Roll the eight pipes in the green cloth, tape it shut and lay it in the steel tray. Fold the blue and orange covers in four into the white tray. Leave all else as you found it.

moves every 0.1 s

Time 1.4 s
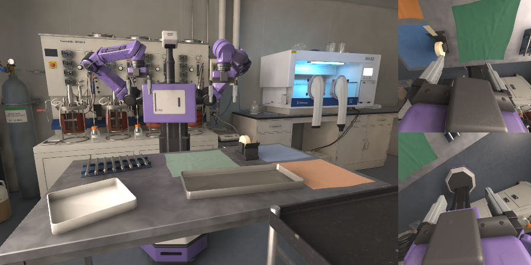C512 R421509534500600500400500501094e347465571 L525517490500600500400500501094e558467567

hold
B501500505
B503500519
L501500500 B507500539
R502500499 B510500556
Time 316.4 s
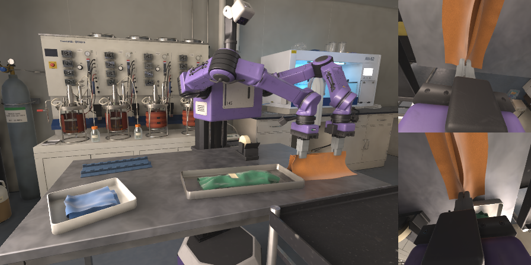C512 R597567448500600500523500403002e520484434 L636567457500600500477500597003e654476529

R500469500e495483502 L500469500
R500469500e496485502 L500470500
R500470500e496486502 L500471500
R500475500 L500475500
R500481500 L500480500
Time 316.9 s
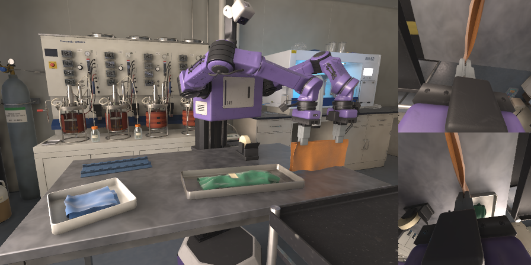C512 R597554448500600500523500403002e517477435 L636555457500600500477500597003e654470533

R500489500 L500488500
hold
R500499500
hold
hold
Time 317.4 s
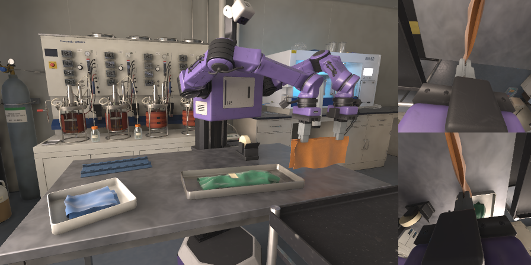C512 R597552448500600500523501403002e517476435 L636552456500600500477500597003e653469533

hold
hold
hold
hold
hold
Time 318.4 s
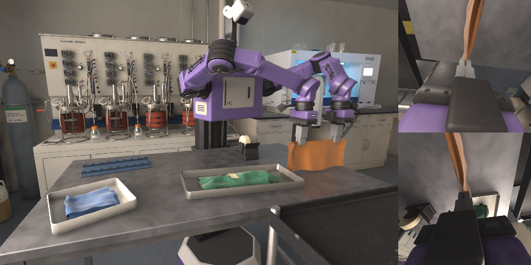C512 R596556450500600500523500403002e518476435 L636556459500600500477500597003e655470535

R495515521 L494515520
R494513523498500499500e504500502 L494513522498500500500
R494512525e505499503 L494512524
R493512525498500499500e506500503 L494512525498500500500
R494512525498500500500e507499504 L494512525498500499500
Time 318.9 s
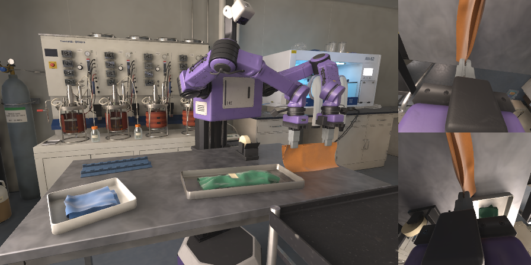C512 R594562461501600497523497403002e520476437 L633562470500600498477502597003e658471542

R494512524498500500500 L494512524
R494512523498500500500 L494512524498500499500
R494512523498500499500 L494513523498500500500
R495513522497500499500 L494513523497500500500e506509520
R495514522497500499500 L495514521497500499500e507511520
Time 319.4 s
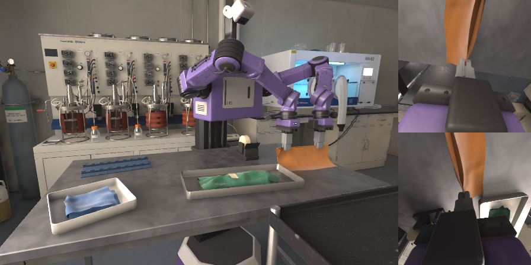C512 R592568471501600494523494403002e524475439 L631568480501600494477506597003e660473550

R495514520497500499500 L495514521497500499500e506511519
R495514520497500499500 L495515520497500499500
R495515519496500499500 L495514519497500499500
R495515518496500499500e515502511 L495514518496500499500
R496514517496500499500e514503510 L496514517496500499500
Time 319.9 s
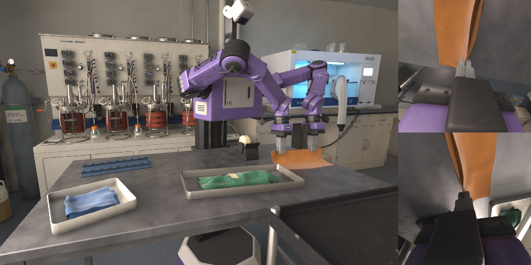C512 R590574479502599489522489403002e530475444 L629573488503599489477511597003e663478558

R496513516496500499500 L496514515496500499500
R496513514496500499500 L497513514496500499500
R497513512496500499500 L497512512496500499500
R497512511496500499500 L497512511496500499500
R498510509497500499500 L498510509497500499500
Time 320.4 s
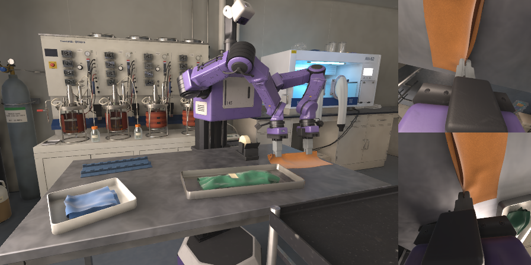C512 R588579485504598483522483404002e536476449 L628579493504598483477517596003e664483564

R498507507497500499500 L498508507497500499500
L499504504
hold
hold
hold
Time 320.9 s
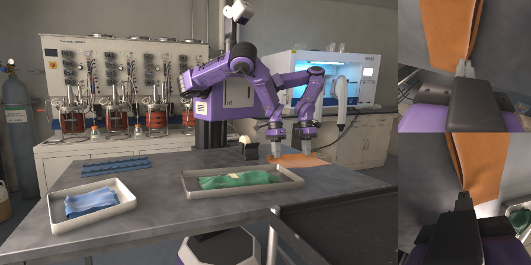C512 R588581487505598480522480405002e538476451 L627581495505598481478520595003e664485567

R499500501502500501510 L499500501502500501506
R499500503503500501519 L499500503504500501519
R499500505506500501500 L498499505506500502500
R499499507508499502509 L498499507508501502509
R498499509510499502500 L498498509509501502500
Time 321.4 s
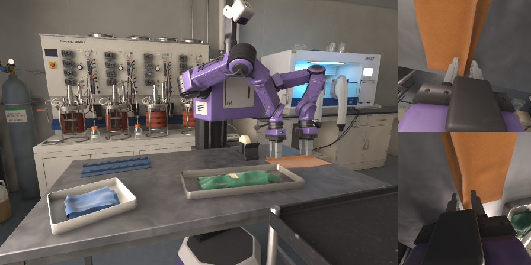C512 R588581488503599488523487403030e537477449 L627581497503599488478512597031e664483565

R498498510510499502503e491511487 L498498510510500502500
R497495510509500502500e491510488 L497495510510500502500
R497491509508500502504e492505491 L497491510509500502507
R498484506506500502500e492499493 L498484506
R499480503503500501503 L499479503503500501500
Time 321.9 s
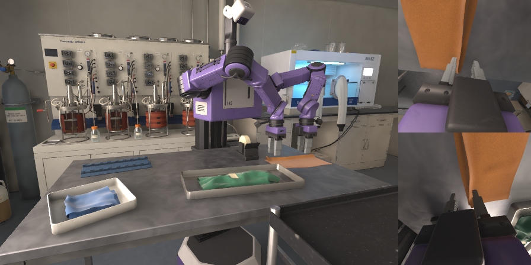C512 R587577492500600500523500403040e533480444 L626577501500600500478500597038e663480562

R500479501 L500479500e499496512
R500482500 L500483500
L500490500
R500495500 L500495499500500500503
hold
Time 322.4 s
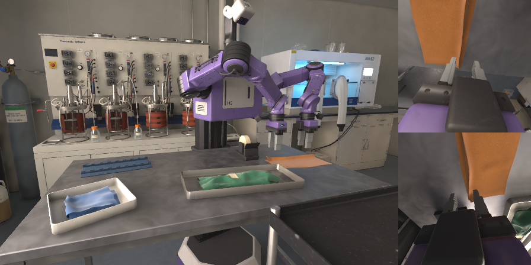C512 R587572492500600500523500403040e531477444 L626572501500600500478500597041e662478566

hold
L500500500
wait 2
R502500498500504500500 L502498500
R504499497500509500504 L503496500500499500505
R507499496500515500500 L506493501
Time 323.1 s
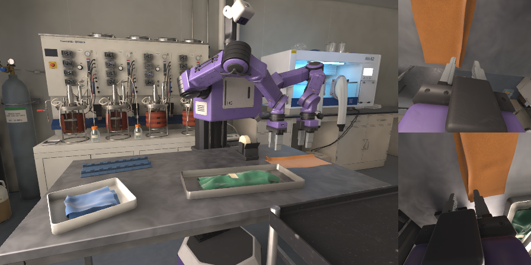C512 R587572492500600500519500402044e531476444 L626571501500600500478500597042e662478566

R509498496500519500503 L507491501500498500508
R510498495500522500500e503496504 L508490502500498500500
R511498494500523500503 L509489502500498500503
R511498494500523500500 L509489502500498500500
R511499494500523500500 L509489501500498499504
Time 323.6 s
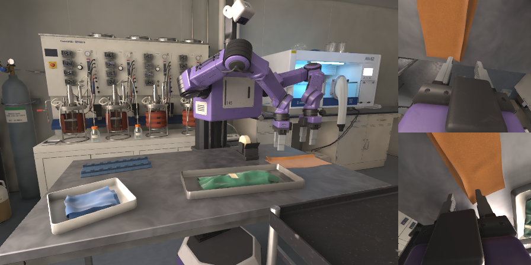C512 R592571489500600500488500401051e533474447 L630567501499600500475500597053e662479572

R511499494500523500500 L509489501
R511500494500523499504e504497506 L510489501500499500504
R511500494500523499500e504498505 L511488501500499500500
R511501495500523500500 L512488502500499500503
R512501495500523500500 L512487502
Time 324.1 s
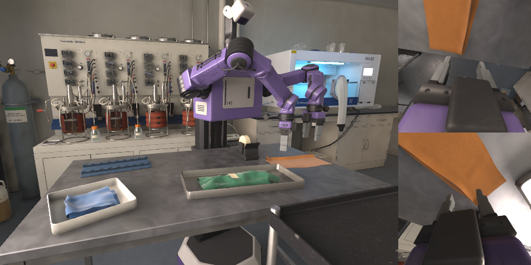C512 R596571487500600500455500411055e535472450 L634562502500600500473500596064e661481577

R512502494500523500500 L513487502500499500504
R512502494500523500500 L514487502
R512503494500523500503e507502507 L514487502501499500503
R513504495500523500500 L514486502
R513504495500523499500 L515486502500500500503
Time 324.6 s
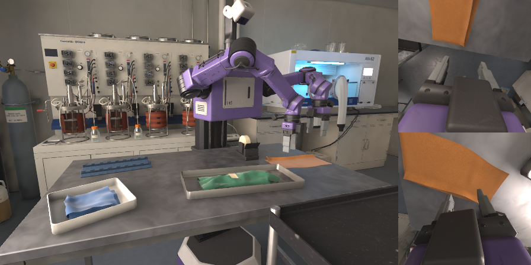C512 R602572485499600500427500431058e538472453 L640556503500600500472500596071e661483582

R513504494500523499500 L515486502e499516511
R513504495500523500500 L515486502500500500503e500517510
R513505495500523500500 L515486503e500517508
R512506495500523500500e507508504 L515486502e500513506
R511507495500521499503e505513499 L514488502
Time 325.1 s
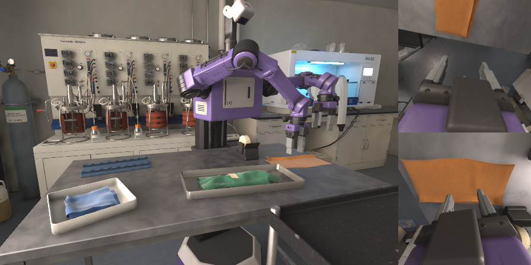C512 R607574482500600500408500460058e542473457 L647550504500600500472500596077e660490586

R509509496500517500500e504517496 L511489501
R506514497500512500500e504518496 L508493501
R504517498e504519496 L504495501500500499503
R501518499500503500500e503519495
R501515500e501516495
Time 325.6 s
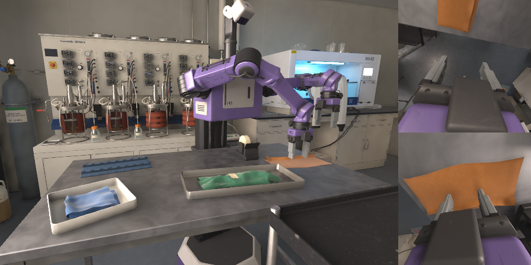C512 R610580481500600500403500477061e544481455 L650547504500600500472500596080e660492588

R500509500
hold
hold
L500500500
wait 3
R499501500
R499502500
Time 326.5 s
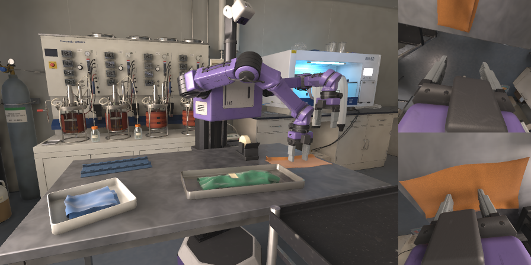C512 R610582481500600500403500477061e544483455 L650547504500600500472500596080e660492587

R500503500
R500503500
R500504500
R500504500
R500504500
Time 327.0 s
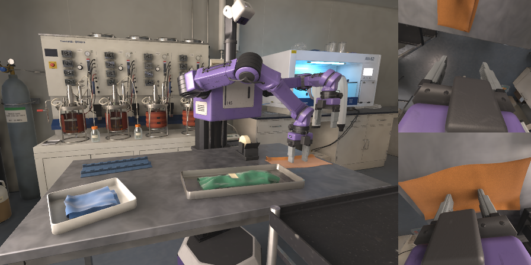C512 R610584481500600500403500477061e544484455 L650547504500600500472500596080e660492587

R500503500
R499504500500500500493
hold
R499503500500500500500
hold
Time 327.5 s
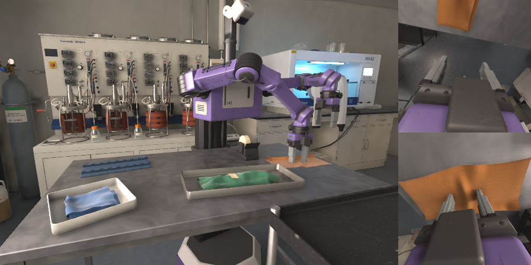C512 R610584481500600500403500477054e544484455 L650547504500600500472500596080e660492587

R499503500500500500497
hold
hold
hold
R500503500500500500494
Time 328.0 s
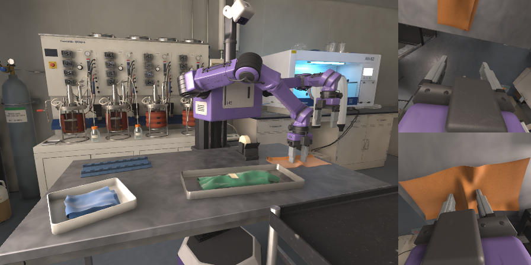C512 R610584481500600500403500477051e544484455 L650547504500600500472500596080e660492587

hold
hold
hold
R500503499500500500497
hold
hold
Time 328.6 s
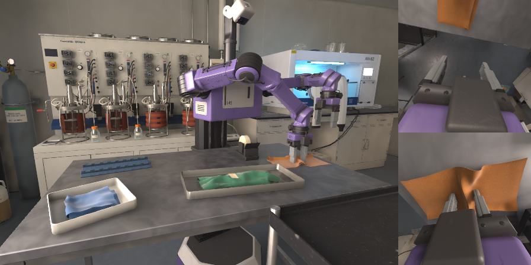C512 R610584481500600500403500477043e544484455 L650547504500600500472500596080e660492587

hold
R499503500500500500494
hold
hold
hold
R500503500500500500496
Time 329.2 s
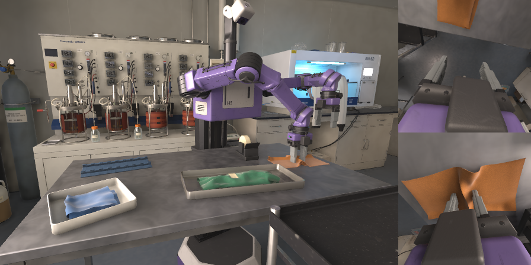C512 R610584481500600500403500477037e544484455 L650547504500600500472500596080e660492587

hold
hold
hold
R500503499500500500496
hold
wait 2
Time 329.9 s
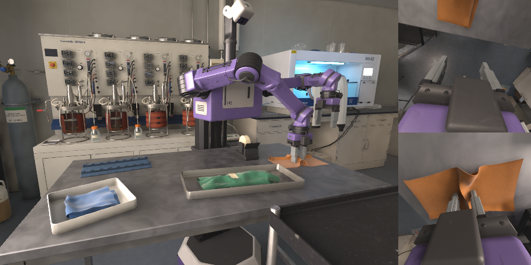C512 R610584481500600500403500477030e544484455 L650547504500600500472500596080e660492587

R499503500500500500495
hold
hold
hold
R500503500500500500495
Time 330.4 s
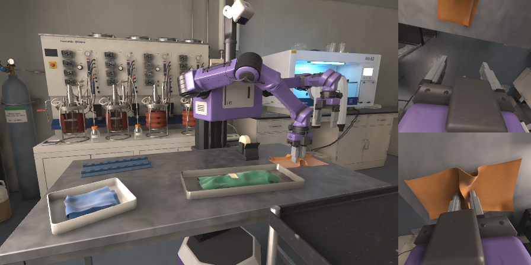C512 R610584481500600500403500477021e544484455 L650547504500600500472500596080e660492587

hold
hold
hold
R500503500500500500495
hold
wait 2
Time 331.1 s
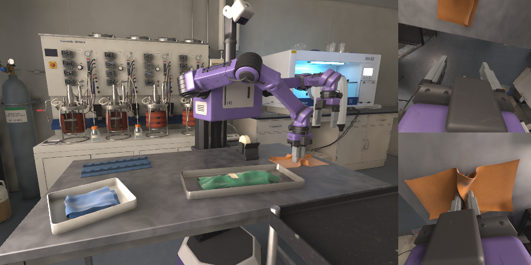C512 R610584481500600500403500477017e544484455 L650547504500600500472500596080e660492587

R499503499500500500494
hold
hold
R500503500
R500503500500500500497
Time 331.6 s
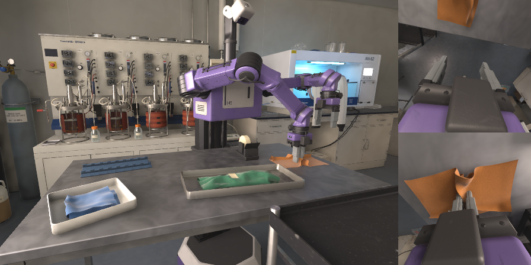C512 R610584481500600500403500477011e544484455 L650547504500600500472500596080e660492587

hold
hold
hold
R500503500500499500497
hold
R500500500500500500504
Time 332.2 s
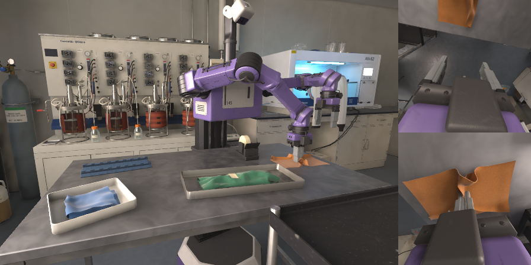C512 R610584481500600500403500477003e544484455 L650547504500600500472500596080e660492587

hold
hold
hold
hold
R500500500500500500495
hold
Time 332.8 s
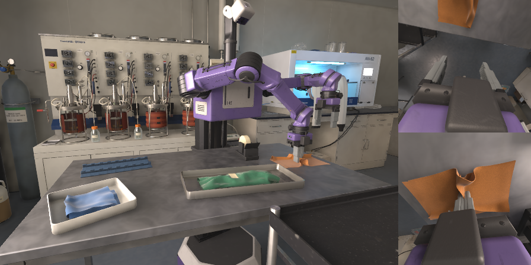C512 R610584481500600500403500477004e544484455 L650547504500600500472500596080e660492587

hold
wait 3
R500499500
R500497500
R500494499
R499490499
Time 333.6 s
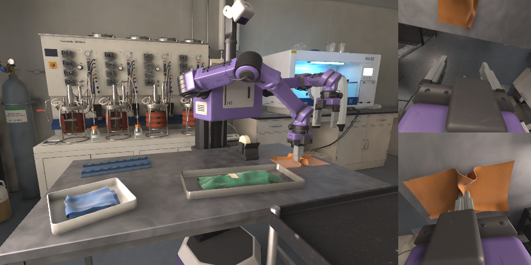C512 R610583481500600500403500477003e544483455 L650547504500600500472500596080e660492587

R499485499
R499481500
R500479500
R500479500
R500483500e495493497
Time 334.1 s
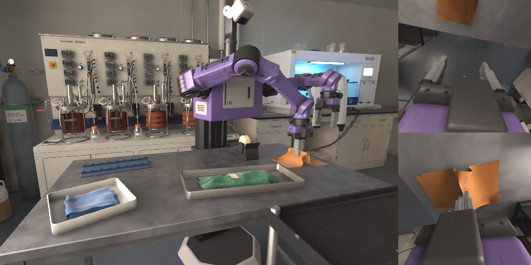C512 R610575481501600500403500477003e542478455 L650547504500600500472500596080e660492587

R499487500
R499492500
hold
R500499500
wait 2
R500495500
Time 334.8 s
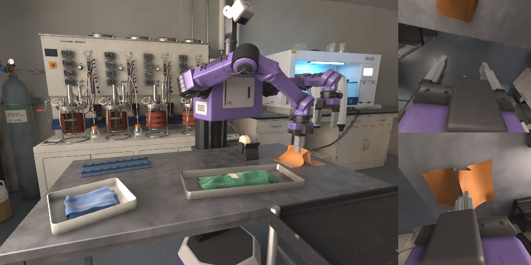C512 R610572481500600500403500477003e541477454 L650547504500600500472500596080e660492587

R500488500500499500500
R500479500
R500473499500499501500
R499469499e492486499
R497468497e490486497
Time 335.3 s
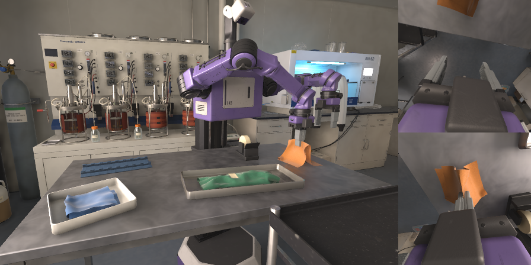C512 R610564481500600500403500476003e539472454 L650547504500600500472500596080e660492587

R494468495
R490469492500499500500
R486470489
R482471487500498500500
R479472484500498501500e474486486
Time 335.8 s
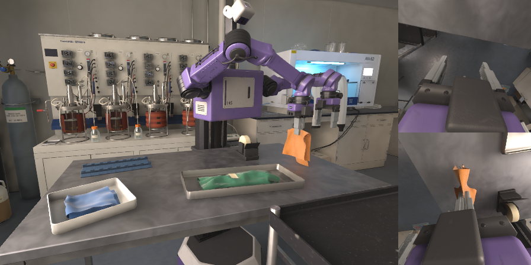C512 R606550477500600500403500475003e532464452 L650547504500600500472500596080e660492587

R475474482500497501500
R471477479501497501500
R468480476500497501500
R464483474500497501500e460490483
R461487472500497501500e457493482
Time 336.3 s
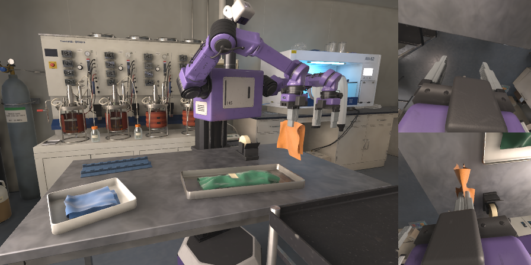C512 R593541468500600500404500471003e517459445 L650547504500600500472500596080e660492587

R457492470500496500500e453498480
R455496468500496500500e450500482
R452498466500496501500e448502484
R451499466500496501500e447505486
R450499466500496501500e445508489
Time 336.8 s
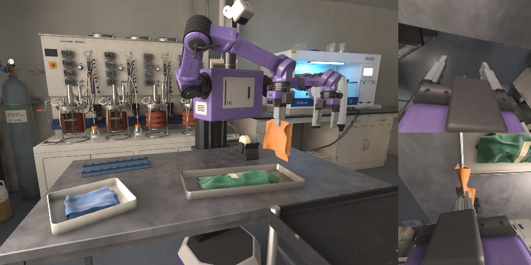C512 R574538455500600500406500466003e495459438 L650547504500600500472500596080e660492587

R450500466500496501500e444511491
R449500467500496501500e443513495
R448500468500495501500e443515499
R447501470500495501500e442517503
R446501471499495501500e442520506
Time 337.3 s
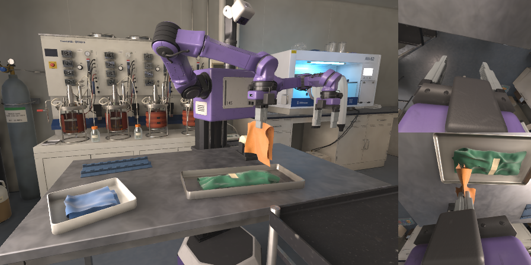C512 R552538441500600501409501459003e470465436 L650547504500600500472500596080e660492587

R445501472499496501500e442524510
R444500473500496501500e443529513
R443501474500496501500
R442500475500496501500
R441501477500496501500
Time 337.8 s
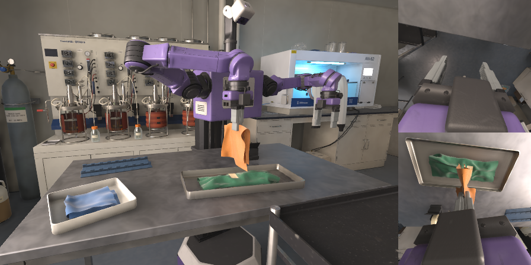C512 R528538430501600500411501454003e445477442 L650547504500600500472500596080e660492587

R440500479500495501500
R440501480500495501500
R440502480500496502500
R441504481500496502500
R443505482500496502500
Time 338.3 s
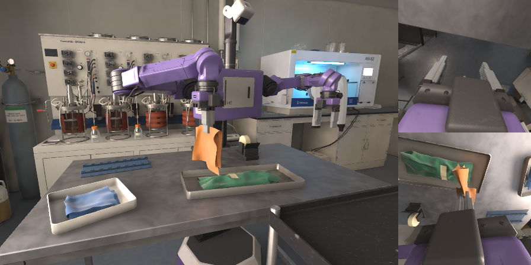C512 R503538422501600501415501448003e428499455 L650547504500600500472500596080e660492587

R445506484
R446507485500497501500
R448509486500497501500
R450511487e492523528
R452513489500498501500e492515527
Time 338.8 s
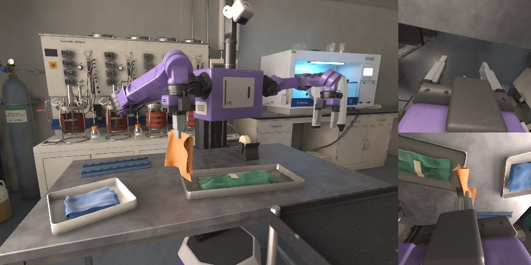C512 R481541416501600501417501444003e423516468 L650547504500600500472500596080e660492587

R453514490e492510527
R455514491500498501500e493509525
R456515492e496508521
R457516492500498501500e496508521
R459516492e497506518
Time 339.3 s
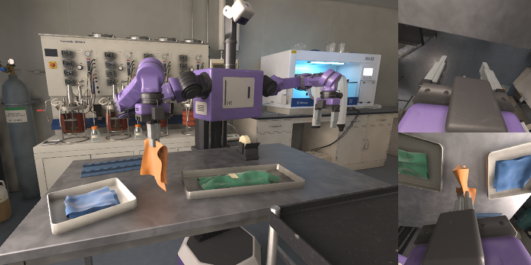C512 R461547412500600501419501442003e420521479 L650547504500600500472500596080e660492587

R462514491
R465513489499499501500
R469512488
R473511486
R476510485
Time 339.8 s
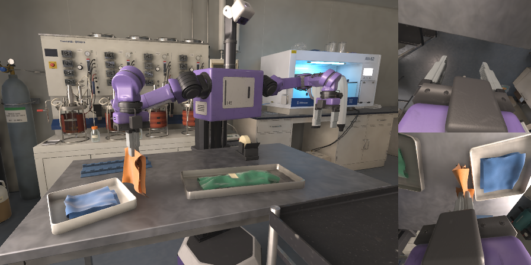C512 R446553407500600500419500441003e421524483 L650547504500600500472500596080e660492587

R479509485501500500500
R480509485501500499500e505506491
R481508485501500499500
R481508486501500498500
R481508486502500498500
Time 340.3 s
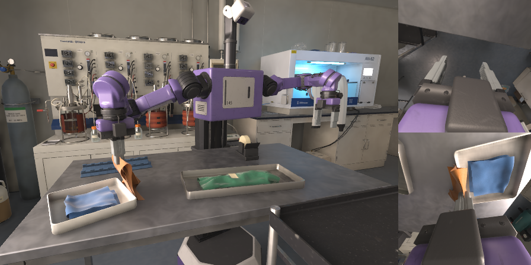C512 R438557401501600502419502441003e422526479 L650547504500600500472500596080e660492587

R481508486502500497500
R482507486502500497500
R485506489
R488504491501500498500
R493503495
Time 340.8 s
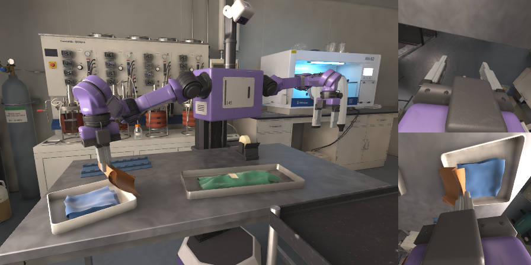C512 R430560396505600505420507441003e423525474 L650547504500600500472500596080e660492587

hold
hold
hold
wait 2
R497502499
R494504497501500499500
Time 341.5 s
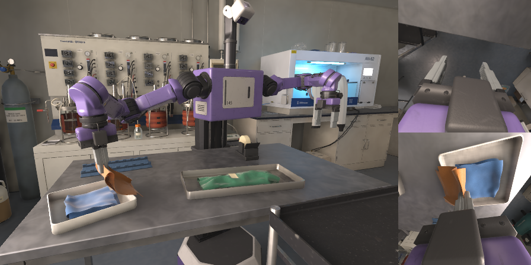C512 R429561395506600505420508441003e423525474 L650547504500600500472500596080e660492587

R489507494501500498500
R486509491502500497500e501494492
R483510490502500497500e500489490
R482511490502500497500e500487489
R483511491502500497500
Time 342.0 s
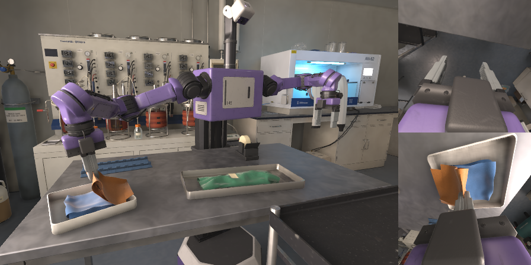C512 R423565391511599509420514441003e424521470 L650547504500600500472500596080e660492587

R485512491502500497500
R486512491502500497500
R487512490502500497500e503484485
R487513491502500496500e503480484
R488512491502500496500e504474483
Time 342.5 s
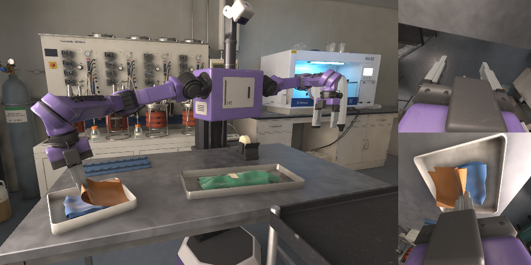C512 R417571387516598512421520442003e425515464 L650547504500600500472500596080e660492587

R490513493502500497500e505471481
R491512494502500497500e509464478
R491513498503500497500e515457472
R490511495e524457465
R490509494500501499500e525472467
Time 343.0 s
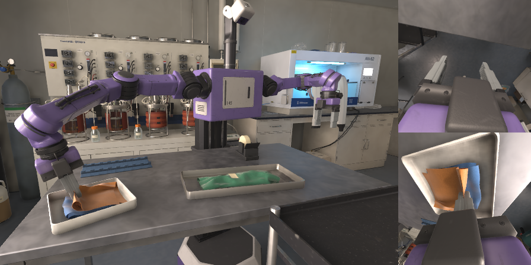C512 R413576386520597516422526443003e430499453 L650547504500600500472500596080e660492587

R495508492500501499500e523491474
R498506495
R500503498500500499500
R500501500
hold
